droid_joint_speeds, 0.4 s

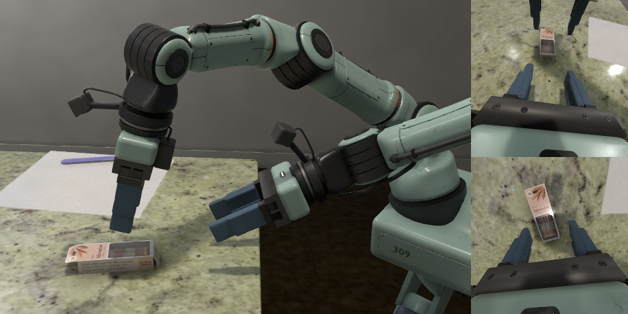R joints 11 40 23 43 -45 83 -132, 530 -335 83, 17 -16 -97, -73 -68 -1, 66. L joints -21 43 27 100 38 -25 105, 439 -241 65, 64 -64 -43, -73 -68 -6, 56. Torso joints 283. Camera 907 182 429, -70 -60 -39, -65 76 2

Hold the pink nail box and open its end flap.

[-0.02, 0.07, 0.01, -0.10, -0.01, 0.01, -0.14, 0.30, -0.02, 0.07, 0.02, -0.04, 0.00, -0.12, 0.07, 0.40, 0.000]
